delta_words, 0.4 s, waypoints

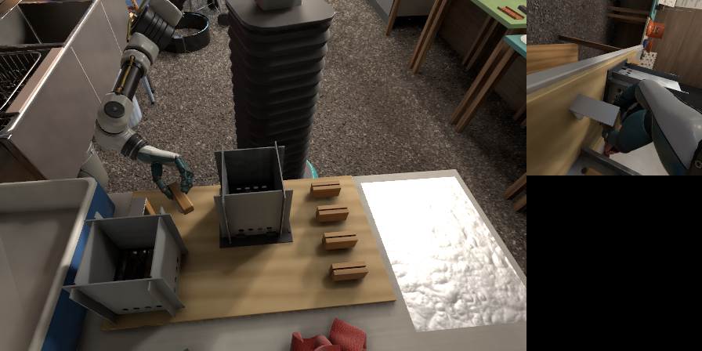R -231 634 453, 34 57 -75, 88 10 47, 25, tips 15 27 124, 21 66 126, 4 67 125, -12 60 122, -28 62 109. Base. Camera 710, 0 78 63, 100 0 0

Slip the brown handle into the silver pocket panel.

R up 15 tipaway 0 close 15t503528489i499479493m500491497r500500500l500500500 B500500500
